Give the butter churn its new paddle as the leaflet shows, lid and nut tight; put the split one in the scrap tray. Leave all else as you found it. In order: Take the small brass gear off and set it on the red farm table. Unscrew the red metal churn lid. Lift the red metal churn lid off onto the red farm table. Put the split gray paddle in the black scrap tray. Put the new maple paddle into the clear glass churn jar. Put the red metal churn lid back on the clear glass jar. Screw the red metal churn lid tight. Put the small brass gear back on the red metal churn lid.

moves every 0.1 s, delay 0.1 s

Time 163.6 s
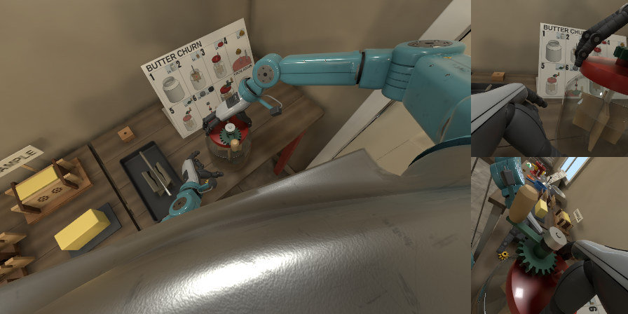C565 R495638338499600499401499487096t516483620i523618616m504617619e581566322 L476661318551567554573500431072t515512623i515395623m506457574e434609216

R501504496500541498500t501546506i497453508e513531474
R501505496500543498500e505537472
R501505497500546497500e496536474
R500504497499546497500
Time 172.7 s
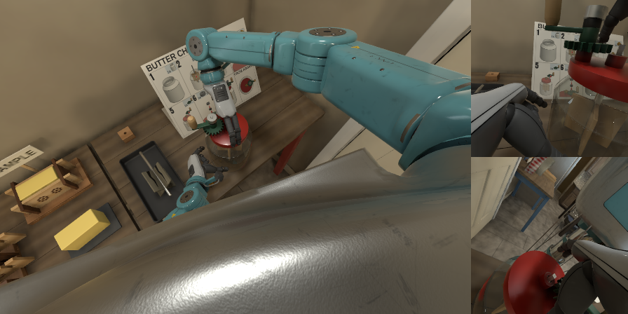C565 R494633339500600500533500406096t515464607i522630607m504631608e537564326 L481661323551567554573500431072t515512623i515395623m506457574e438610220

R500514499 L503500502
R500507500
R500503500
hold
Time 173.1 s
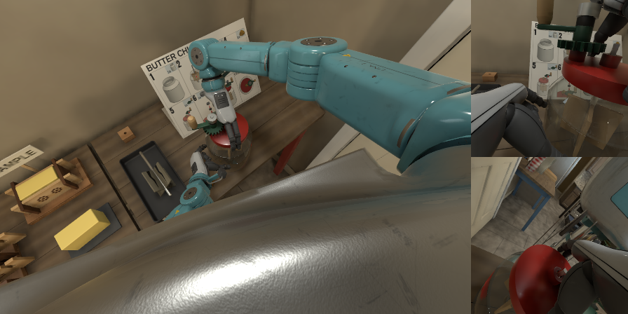C565 R494638339500600500533500406096t515464607i522630607m504631608e535566324 L482661325551567554573500431072t515512623i515395623m506457574e440610222

R500500500
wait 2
Rt500501502i500498502m500498502
Rt500507507i500492507m500492507
Rt500512510i500488510m500488510
Rt500512509i500488510m500488510
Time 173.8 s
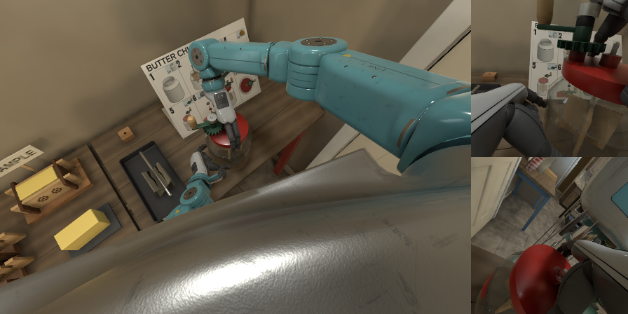C565 R494638339500600500533500406096t515466609i522628609m504628610e535567324 L482661325551567554573500431072t515512623i515395623m506457574e440609222

Rt501509505i500500499m500488508
R500501502500500500500t501505504i499494503m500498500
Rt501517506i499480507m500491500
Rt502539509i499465510m500482501
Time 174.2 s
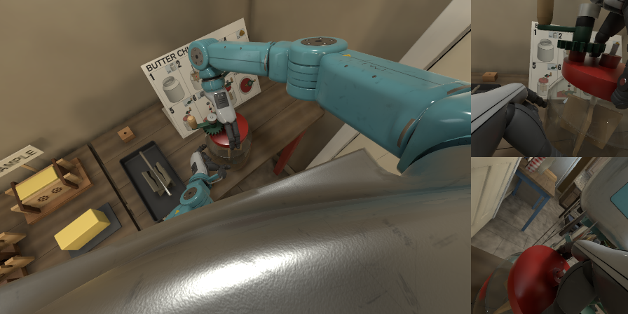C565 R494638339500600500533500406096t515476617i522623613m504621618e535567324 L482661325551567554573500431072t515512623i515395623m506457574e440610222

Rt504550507i499458509m500477503
R500501502 L501500502
Rt503551506i499457509m501475505 L502500504
R500502501 L502500504
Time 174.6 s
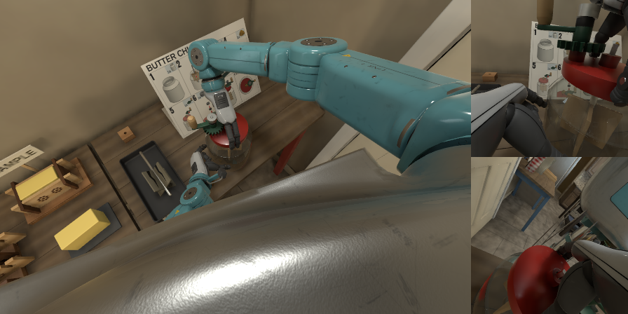C565 R494638339500600500533500406096t516482619i522619615m503618617e535567324 L482661325551567554573500431072t515512623i515395623m506457574e440610222

Rt502549505 L502500503
R500502500500504500500 L502500502
R501503501500510500500 Li501501501
R501503501501517500500
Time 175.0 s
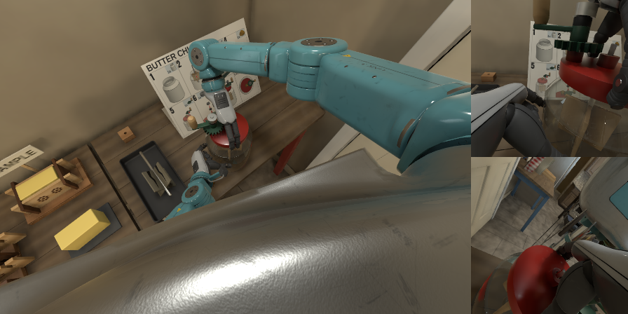C565 R494638339500600499531499405096t515484619i523619615m504618618e535567324 L483661326551567554573500431072t514513623i515394623m506457574e441609223

R501502501501523500500e521502505 Lt501499501
R502502501501530500500
R502503501502536500500 Li502503501
R503503501502540500500 Lt502499500
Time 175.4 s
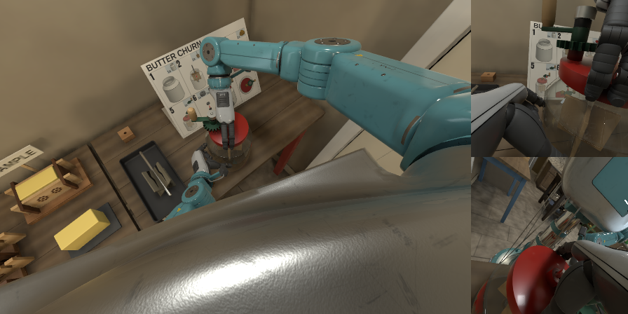C565 R494638338501600498499498400096t515483619i523618616m504617618e543568325 L483661326551567554573500431073t514513623i515393623m506457574e441609223

R503503501502543500500 Li501503501
R503503500502544500500t502549505m501475503e551505495
R503503500502544500500 Lt502498500
R503503499501544499500 Li501504501
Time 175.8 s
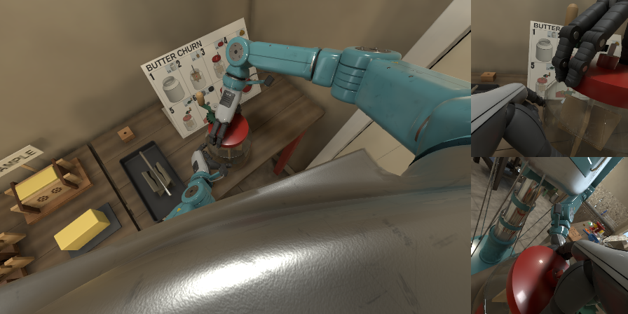C565 R495638338500600499442499419096t516483619i523618616m504617618e562571324 L483661326551567554573499431073t515513622i515393623m506457574e441609223

R503503499501544499500
R503503499501543499500 Li501505501
R503503498501541499500 Lt502497500i501506502
R503503498501536499500 Lt502496501i501508503
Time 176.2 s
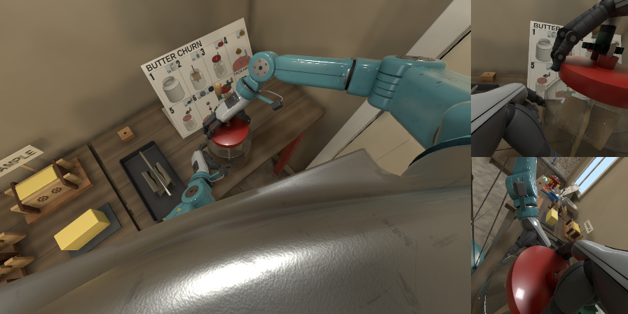C565 R495638338499600499405499470096t515483619i523617616m505617618e579572319 L483661326551567554573500431072t515512622i515393623m506457574e441609223

R502503498501530498500t502548505i497458508m501475504 Lt502496501i501510503
R502503499500523498500 Li501512503
R502503499500517499500 Li501512503
R502503499500513498500 Li501513503
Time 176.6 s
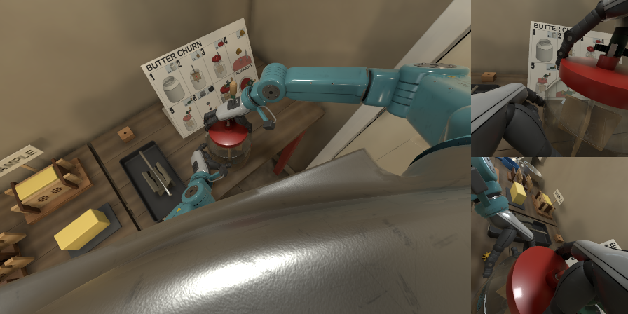C565 R495638337498600500401498513096t512482619i524616617m505616619e586573315 L483661326551567554573500432071t515512622i515395624m506457574e441609223

R503503499500512497500t507549506i496460507m499476503 Li501514503
R503503499499511497500
R503503499499511498500t509549506 Lt501495501
R502503499500511498500 Li501514503
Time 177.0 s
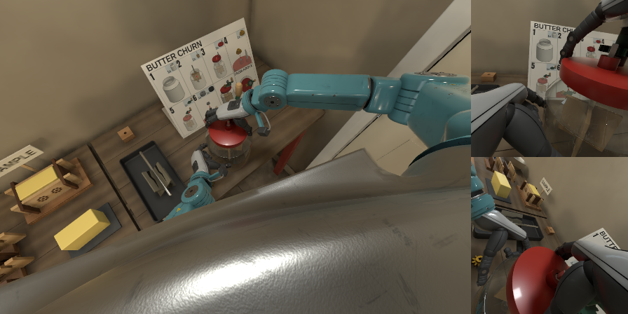C565 R495638337498600500404498529096t511481619i524616617m505616619e588575313 L483661326551567554573500432071t516512622i516396624m506457574e441609223

R502503499500511498500t510550506i496460507e498505497
R501503499499512498500
R501503499499512498500t513550506i495461507
R500503499499510498500
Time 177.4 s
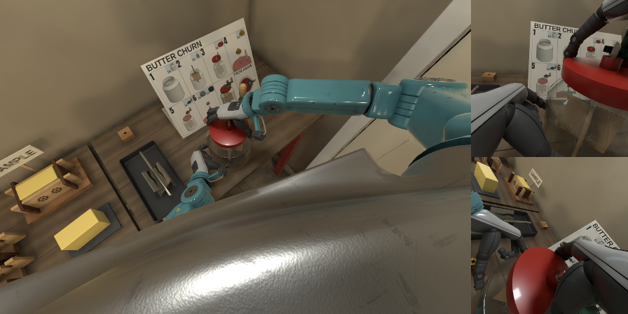C565 R495639337498600501409498541096t510480618i524615617m506615619e588577311 L483661326551567554573500431066t514510622i515401625m506457574e441609223

R500503500499508498500t516550506m498477503 Lt503498501
R500503500499508497500 Li501508502
R500503500498508497500t517551506i494463506m497478503 Lt505499501
R500503500498507498500
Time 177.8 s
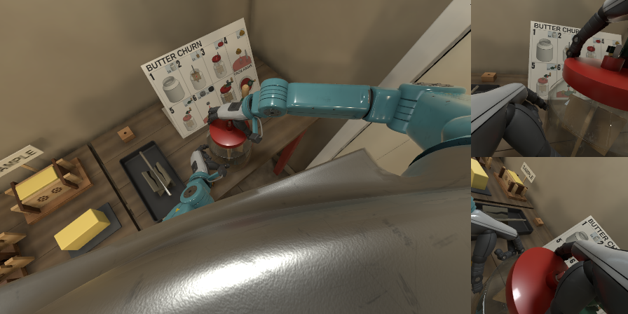C565 R495638337498600501412498548096t510480618i524614618m506614619e588578310 L482661326551567554573500431065t513510623i516403626m506457574e440609223

R500500501500500500500t517551506 L500500501500500500500t507498500
hold
Lt507498500
Li500505501
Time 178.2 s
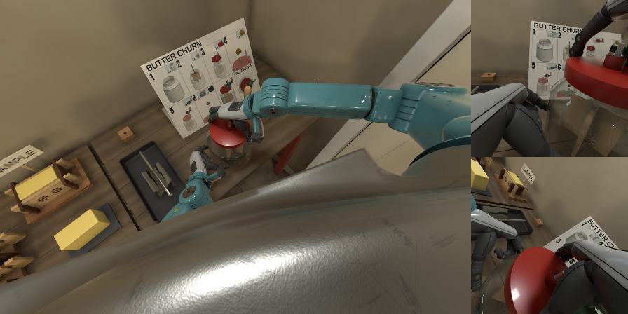C565 R496638337497600502411497546096t519479618i520615618m503613620e588578310 L482662325551568553572500431064t514510622i516405626m506457574e440609222

R499501499 Lt507498501i500504501
Rt506551505m502480502
Li500503500
Rt504551506 Lt507498500
Li500502500
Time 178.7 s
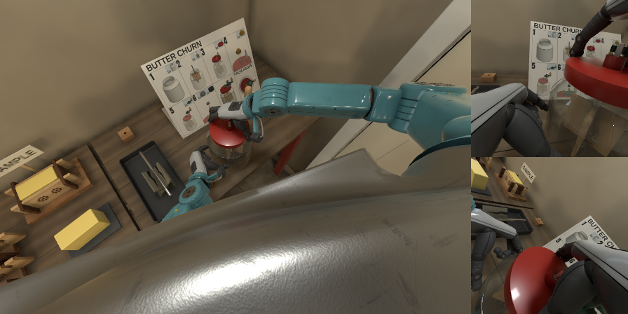C565 R496638337497600502412497547096t519480619i520615617m503613620e588578310 L482662325551568553572500431064t515510623i516404626m506457574e440609222

Rt503551506i499463507 Li500501500
L502499502t507499500
hold
Rt502552506m502479502
Lt505498501
hold
Lt503498500
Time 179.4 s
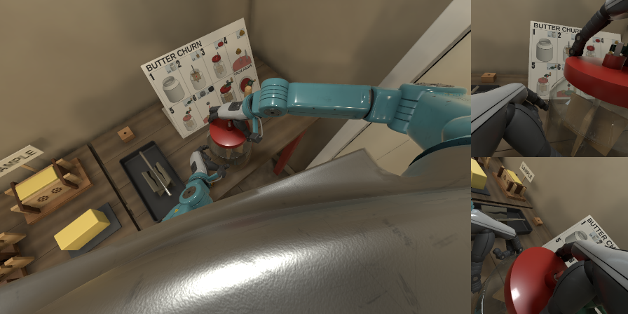C565 R496638337497600501412497548096t517479618i521615618m503613620e588578310 L482662325551568553572500431065t516510622i515404626m506457574e440609222

Rt501552506m502479502 Li500503501
Rt500532508i499480506m501489502 L500499500
R499499499t500502501i500498501m500499500 L496498495t504499500
R499498499t501499499i500501499m500501499 L491498489
R499496500t501499499i500501499m500501499 L487499483500499499500t501500501i501500500
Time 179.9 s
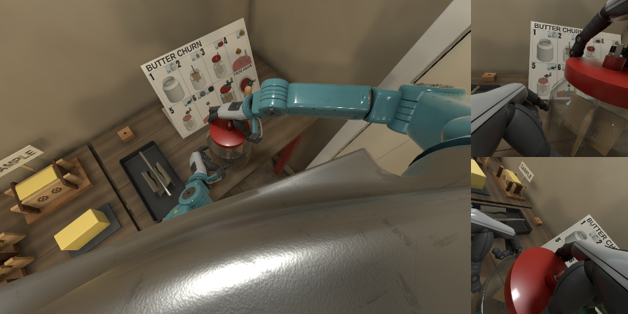C565 R495638337497600501412497548096t516478618i521615617m503614620e588578310 L481661324551567553572500431063t518509622i515405626m506457574e439610221

R500490500t499500499i500501498m500502498 L487499481t497502501i500491498
R500483500t500498498i500502498m500502498 L490499485501499500500t496503501i500489498
R500475500t502491493i500509493m501509493 L493500491
R500463500t499488489i500511492m501513490 Lt498501500i500496499
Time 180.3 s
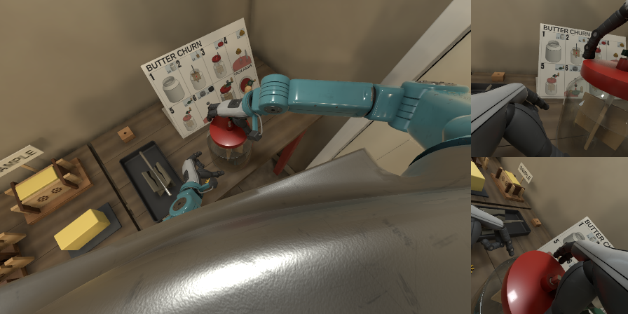C565 R495634337498600501413497549096t516476616i521617615m503616618e589577311 L476660317551567554573500432069t517511623i516398625m506457574e435609214

R500453501t499490491i500510493
R500450501m500507495 L500500500
R497453508498503501500m500503499
R492462522495510503500
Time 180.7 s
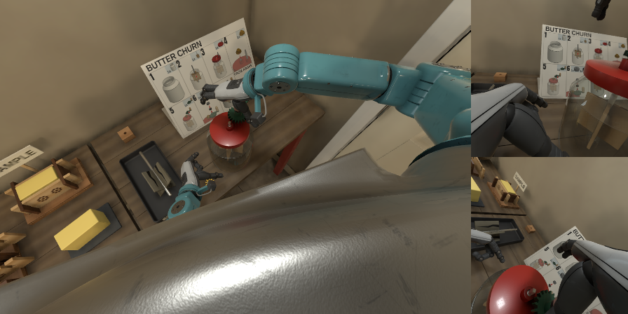C565 R495616337498600501413497549096t516464606i521629607m504629608e590570314 L476661316551566555573500432071t515512623i516395624m506457574e435609213

R488472535492515505500
R485480541490518506500
R485485542490518506500e478495512
R486488540492517506500e479495511
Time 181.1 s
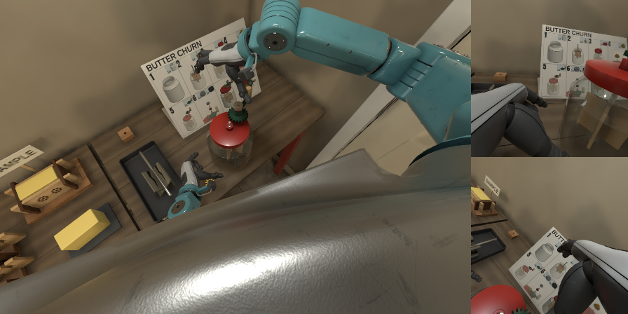C565 R491602350490599492424498565096t516463606i521629607m504631608e583567320 L476661316551566555573500432071t515512623i516394624m506457574e435609212

R489490533494515505500
R492493524495511504500
R495495515497506502500
R498499506499503501500
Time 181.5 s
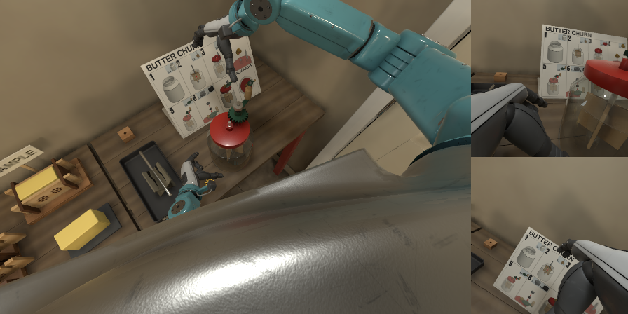C565 R485598364481597484440501580096t516463606i521629607m504631608e576565324 L476661316551566555573500432071t515512623i516394624m506457574e435609212

hold
R500500500
hold
hold
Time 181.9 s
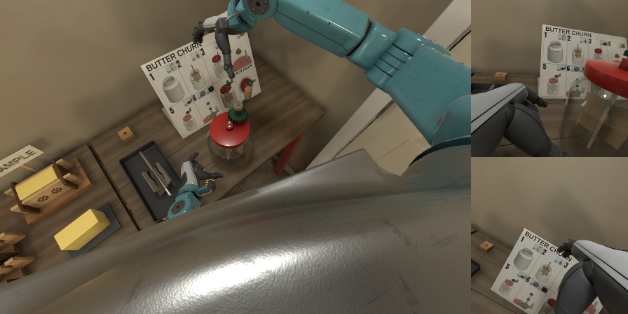C565 R485597366479596484442501582096t516463606i521629607m504631608e574565324 L476661316551566555573500432071t515512623i516394624m506457574e435609213

hold
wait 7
L498503498499507502500t500495501i500510501
L496507496498515503500t500490501i500515501
L494509496498519504500t500490501i500516497e461493515
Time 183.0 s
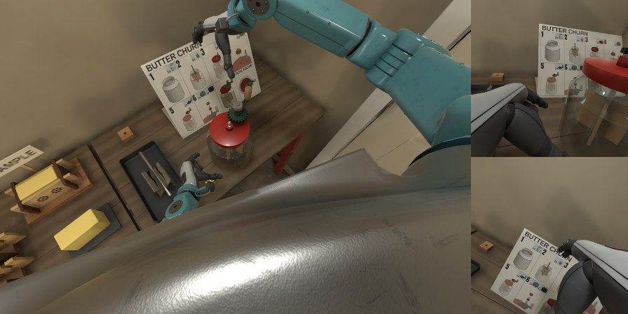C565 R485597365479596484442501582096t516463606i521629607m504631608e574565324 L475662316553568550568501427066t515510624i516400625m506457574e433609213

L494509495498521505500t500489500i500513489e459490519
L495510495498521506500t500489495i500513483e461487522
L495510495498521505500t500488488i500506490e464485525
L495510495497522505500t500488483i500503492e466483528
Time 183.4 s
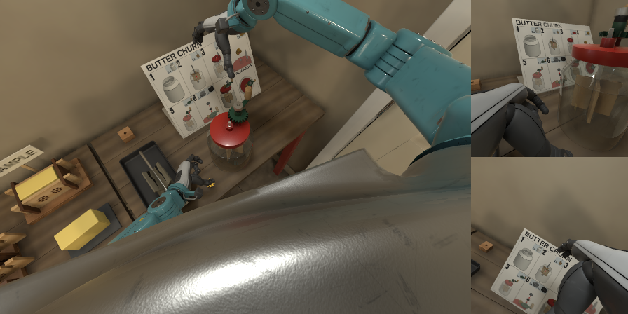C565 R485597365479596484442501582096t516463606i521629607m504631608e574565324 L474666313560573531543503410041t516494622i516421612m506457574e417605220

L495509494497522505500t501489491i501503498e469480531
L495509495497521505500t501484501i503515493m500500498
L495509495497521505500t500500499i500500499m500500501
L495509495498519505500t499502495m500500501
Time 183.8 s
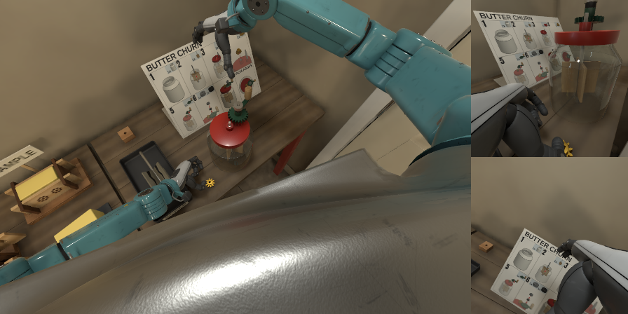C565 R485597365479596484442501582096t516463606i521629607m504631608e574565324 L472670310561579509513502401021t517479613i517429606m506457573e405598233

L496507496498516504500t499506494
L498504498498509502500
hold
L500500500500501500500
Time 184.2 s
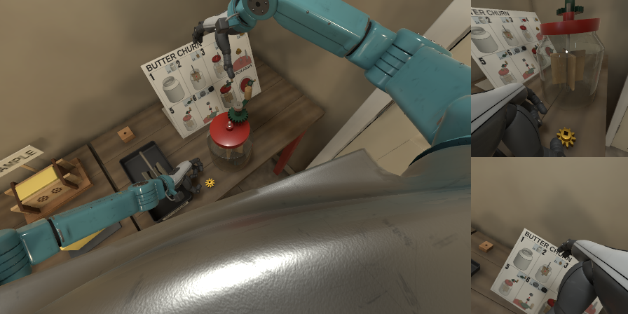C565 R485597365479596484442501582096t516463606i521629607m504631608e574565324 L470673308558582496494500400029t516484607i516422607m506457575e400590244

hold
hold
L506507499
L511515499500501500500
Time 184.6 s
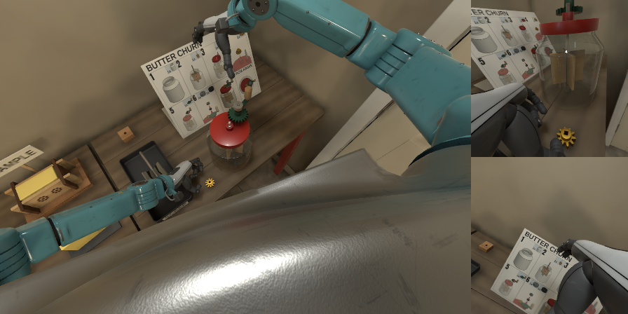C565 R485597365479596484442501582096t516463606i521629607m504631608e574565324 L470673308557582496493500400029t516484607i516422607m506457575e400590245

L513520499
L513521500
L513519499
L510514499
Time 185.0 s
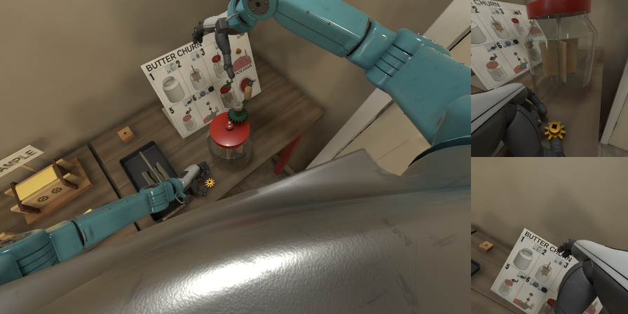C565 R485597365479596484442501582096t516463606i521629607m504631608e574565324 L476681308558582495492500400030t516484607i516422607m506457575e408595245

L505507499
hold
L500500500
hold
Lt500498499i500502500
Lt501496499i501505500
Lt501495499
